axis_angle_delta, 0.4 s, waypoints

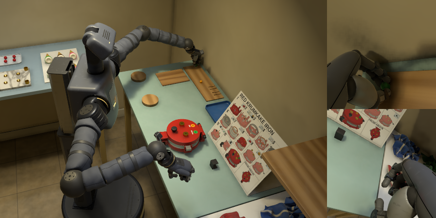R 451 -397 182, 0 1 -100, 98 18 0, 12, tips 18 28 107, 17 66 108, 7 43 74, -10 40 66, -21 39 59. L 567 685 23, -1 0 -100, -61 -79 1, 8, tips 15 -34 124, 24 -57 126, 7 -58 125, -10 -40 60, -21 -39 55. Base. Camera 373 -1249 1295, 0 75 -66, 100 4 4

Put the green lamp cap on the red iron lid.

right position: 0.0 0.0 0.0; gripper: 1.2; thumb: 0.0 -0.1 0.0; index: 0.1 0.1 0.0; middle: 0.0 0.0 -0.1; ring: 0.0 0.0 0.0; little: 0.0 0.0 -0.1
left position: -0.1 -3.6 2.7; gripper: 0.0; thumb: 0.2 -1.3 -0.4; index: -0.2 0.7 -0.2; middle: 0.0 0.4 -0.2; ring: 0.0 -0.1 -0.3; little: 0.0 -0.1 -0.3
